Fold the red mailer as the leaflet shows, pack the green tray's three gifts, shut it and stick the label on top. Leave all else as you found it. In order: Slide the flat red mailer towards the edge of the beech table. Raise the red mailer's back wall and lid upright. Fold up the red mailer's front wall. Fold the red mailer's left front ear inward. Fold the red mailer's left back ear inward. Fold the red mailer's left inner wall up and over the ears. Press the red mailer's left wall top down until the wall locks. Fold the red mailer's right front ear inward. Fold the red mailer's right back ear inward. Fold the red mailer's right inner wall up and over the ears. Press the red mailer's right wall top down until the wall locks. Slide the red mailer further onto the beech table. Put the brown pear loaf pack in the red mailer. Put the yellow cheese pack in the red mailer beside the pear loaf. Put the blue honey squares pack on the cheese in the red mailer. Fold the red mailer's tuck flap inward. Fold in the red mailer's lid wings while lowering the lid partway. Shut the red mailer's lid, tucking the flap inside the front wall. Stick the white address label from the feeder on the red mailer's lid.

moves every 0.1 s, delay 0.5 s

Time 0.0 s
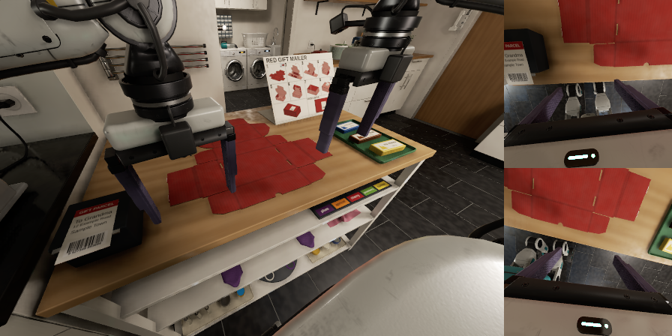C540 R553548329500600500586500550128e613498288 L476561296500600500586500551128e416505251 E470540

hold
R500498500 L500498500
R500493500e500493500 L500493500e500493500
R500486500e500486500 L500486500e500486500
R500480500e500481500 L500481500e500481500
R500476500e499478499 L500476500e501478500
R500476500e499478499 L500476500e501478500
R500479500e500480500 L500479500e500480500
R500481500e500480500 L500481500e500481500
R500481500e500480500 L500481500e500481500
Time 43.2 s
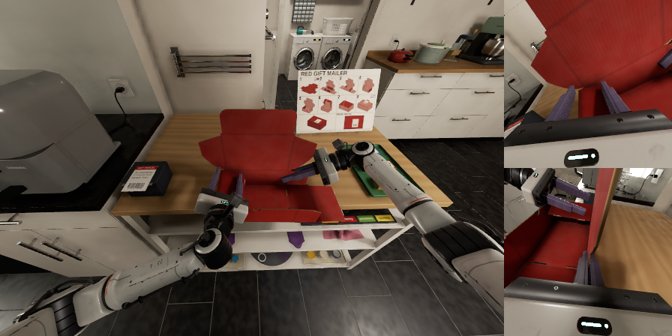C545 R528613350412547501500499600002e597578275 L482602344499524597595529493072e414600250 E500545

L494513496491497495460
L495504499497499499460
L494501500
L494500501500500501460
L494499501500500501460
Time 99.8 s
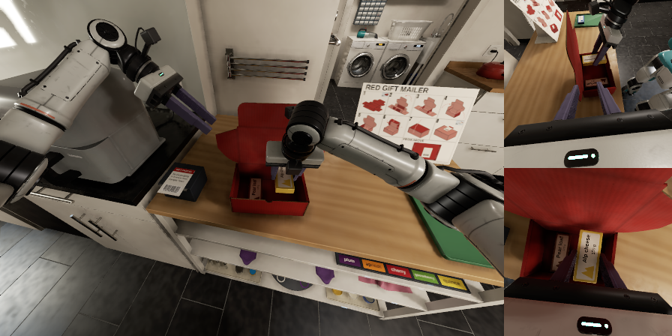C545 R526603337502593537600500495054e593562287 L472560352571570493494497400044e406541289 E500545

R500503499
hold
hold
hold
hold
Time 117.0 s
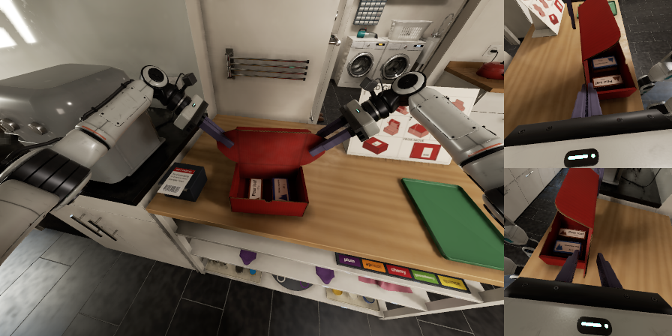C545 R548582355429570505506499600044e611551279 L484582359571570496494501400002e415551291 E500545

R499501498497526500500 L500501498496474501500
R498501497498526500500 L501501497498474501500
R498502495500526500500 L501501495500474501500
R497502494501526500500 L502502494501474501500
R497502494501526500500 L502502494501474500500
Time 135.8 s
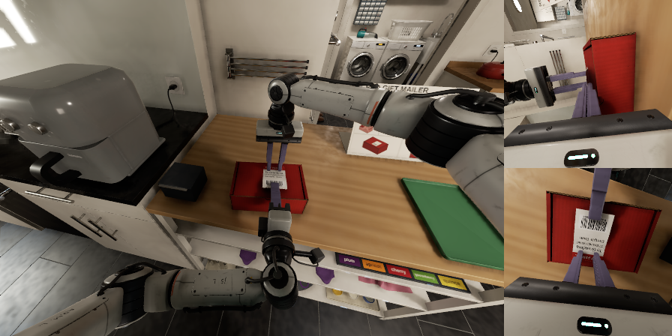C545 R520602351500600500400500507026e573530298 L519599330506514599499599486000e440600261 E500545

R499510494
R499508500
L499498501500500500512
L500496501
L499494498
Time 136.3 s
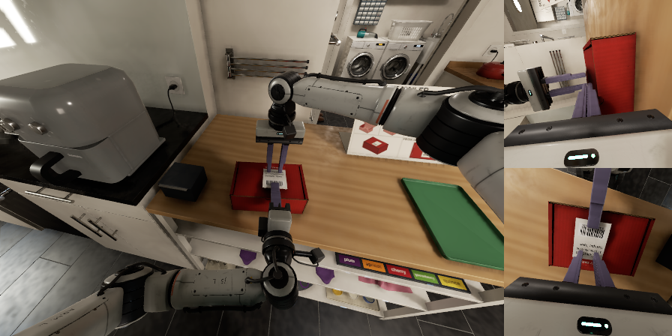C545 R520600344500600500400500507026e578529297 L519598330506514599499599486000e440600261 E500545

L498494485
L498496474
R500503500501500500500 L499500480
R500502500 L496500493501501500500
R500496499 L481497499501507500500
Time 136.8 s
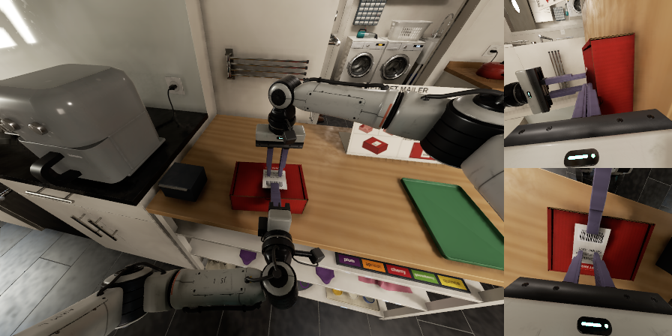C545 R520601344500600500400500507026e578529297 L519599330507516598499599484000e440600261 E500545

R500491498 L465493500500513500500e433486506
R499492490 L459488503500514500500e425476506
R498499481 L462486506500512500500
R500506483 L473488505500508500500
R500510490 L484492504500504500500
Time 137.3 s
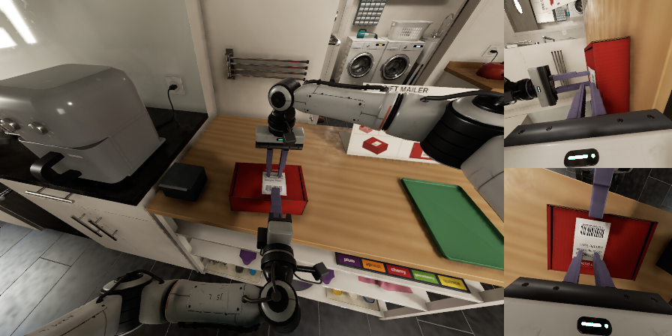C545 R520602344500600500400500507026e578529297 L517597322509514599498599486012e433601258 E500545

R500508496 L493497502
L498499501
R500496499e499495500
R500491497e501492499 L500501501500500500500
R499492487e506495498 L500500500
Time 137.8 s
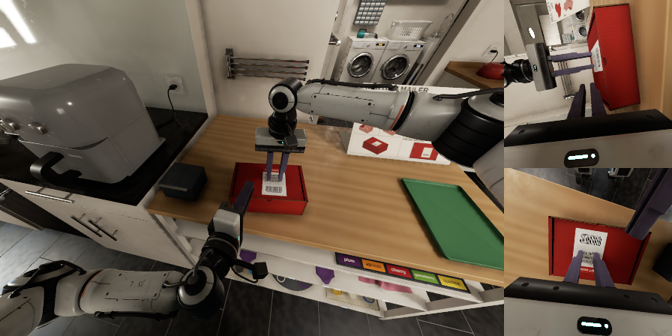C545 R519602337500600501400500507026e582529296 L498591323530515594495599486012e403589259 E500545

R498499476e510498497
R499507481e507501498
R499511493
R499508499
R500500500
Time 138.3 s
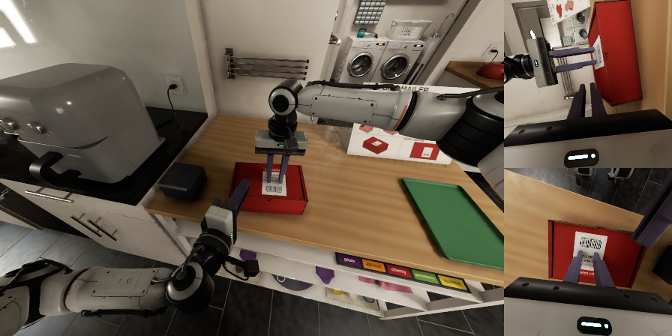C545 R519600335500600500400500507026e584527295 L497590324530515594495599486012e402588258 E500545

R500488502 L496499502500501500500
R500473505 L491498504500502500500
R500463508 L486496506500504500500
R501459510 L482495508500505500500
R501459511e492479499 L480494509500506500500
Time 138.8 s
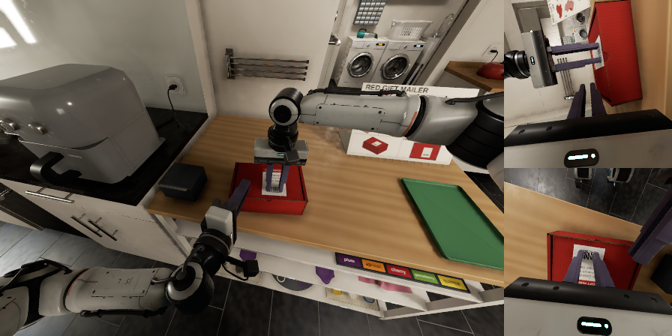C545 R519603329500600500400500507026e585528295 L497590324530515594495599486012e402589258 E500545

R501462511e492479498 L481495508500505500500
R500476507 L489496505500503500500
L497499501
hold
hold
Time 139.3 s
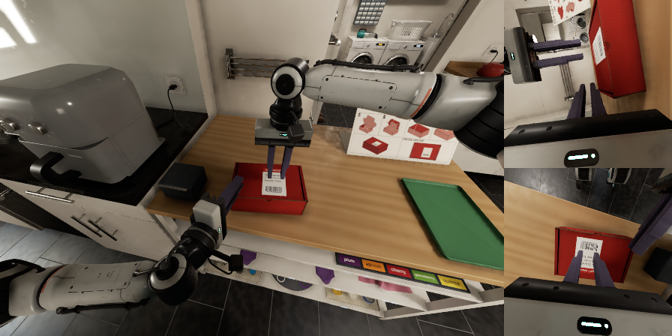C545 R519586333500600500400500507026e583519294 L490588327536515592494599486012e389579255 E500545

R521495498500500500534 L481494502500494500532
R542489497 L462487504500488500500e486489492
R549487496 L456484503500487500500e485485490
R544489496 L458485503500487500500e487487491
R526493498 L473491502500491500500
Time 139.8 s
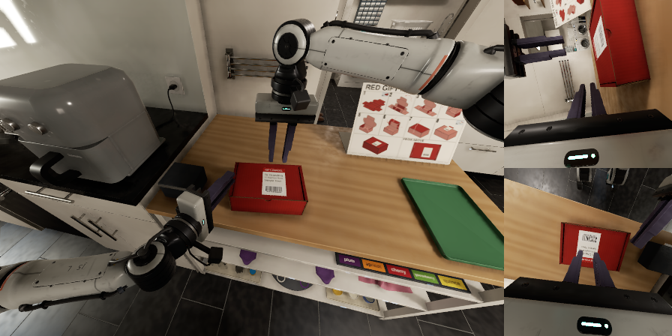C545 R519577335500600500400500507026e582516294 L486587329540515591494599486012e385575254 E500545

R509498499
hold
hold
hold
hold
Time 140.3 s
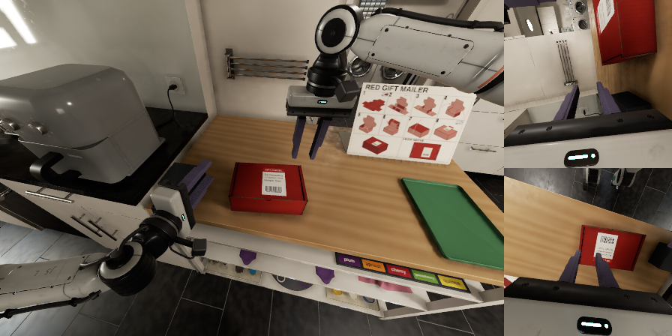C545 R540572334499600500400499507057e598515287 L467580330521515597497599485044e379569249 E500545

hold
hold
hold
hold
hold
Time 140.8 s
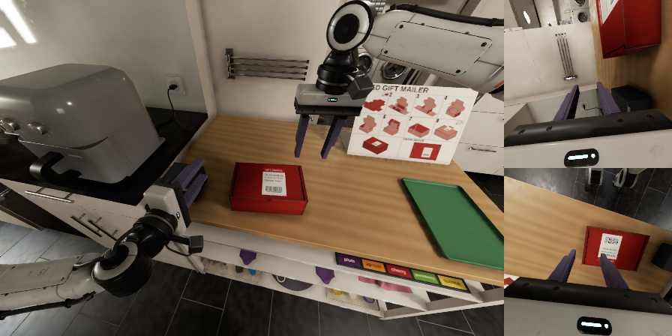C545 R541572334500600500400500507060e599515287 L466580330520515597497599485044e379569250 E500545

hold
hold
hold
hold
hold
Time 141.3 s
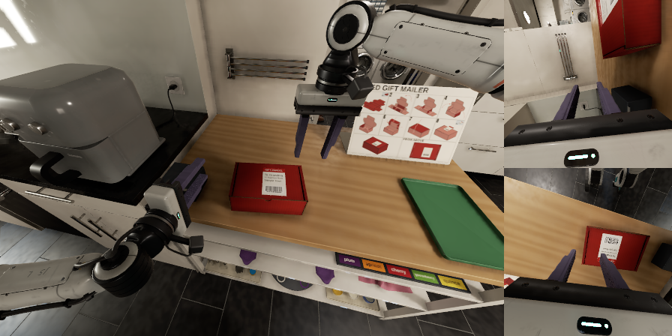C545 R540572334500600500400500507060e598515287 L466580330520515597497599485044e379569250 E500545

done
